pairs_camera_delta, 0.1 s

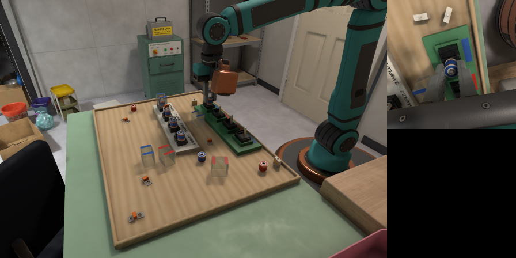R 57 -107 827, 0 84 54, 93 -20 30, 19. Camera 1263, 0 -84 -54

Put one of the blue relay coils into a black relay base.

position x=+0 y=+3 z=+2 grip=-6
